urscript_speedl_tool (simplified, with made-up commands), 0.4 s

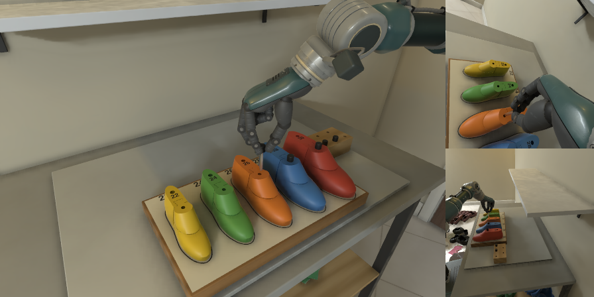R 68 257 411, -2 100 -1, -99 -2 15, 4, tips 14 35 124, 24 52 125, 5 56 125, -10 43 56, -22 42 51. Base. Camera 1226, -1 54 84, 100 1 0

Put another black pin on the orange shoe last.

speedl(in_tool([0.001, 0.001, 0.009, -0.06, -0.10, 0.01]), a=5)
rq_move(255)
set_thumb([0.000, 0.000, 0.000])
set_index([0.000, 0.000, 0.000])
set_middle([0.000, 0.000, 0.000])
set_ring([0.000, 0.000, 0.000])
set_little([0.000, 0.000, 0.000])
set_base([0.000, 0.000, 0.000])
